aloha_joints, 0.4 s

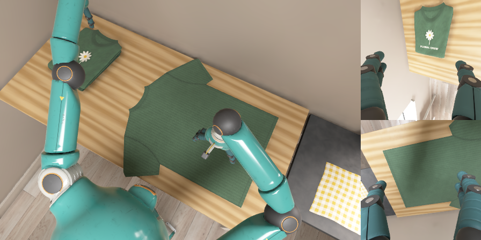R joints 110 52 -51 98 108 -114 -12, 431 -101 1145, -1 0 -100, 0 100 0, 126, tips 0 -75 146, 12 74 147, -12 74 147. L joints 129 60 -102 12 -103 101 -121, 544 621 1251, 1 50 -86, 1 -86 -50, 126, tips 0 75 145, 12 -74 147, -12 -74 147. Torso joints 453. Base. Camera 170 -143 1958, 31 22 -92, 59 -81 0
[2.253, 1.047, -1.782, 0.204, -1.795, 1.760, -2.112, 1.00, 0.000, 0.075, 0.145, 0.012, -0.074, 0.147, -0.012, -0.074, 0.147, 1.925, 0.899, -0.897, 1.717, 1.884, -1.987, -0.217, 1.00, 0.000, -0.075, 0.146, 0.012, 0.074, 0.147, -0.012, 0.074, 0.147, 0.453, 0.000, 0.000, 0.000]

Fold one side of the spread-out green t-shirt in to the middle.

[2.252, 1.048, -1.780, 0.204, -1.793, 1.757, -2.113, 1.00, 0.000, 0.075, 0.145, 0.012, -0.074, 0.147, -0.012, -0.074, 0.147, 1.921, 0.900, -0.899, 1.706, 1.877, -1.987, -0.231, 1.00, 0.000, -0.075, 0.146, 0.012, 0.074, 0.147, -0.012, 0.074, 0.147, 0.453, -0.034, 0.005, 0.121]
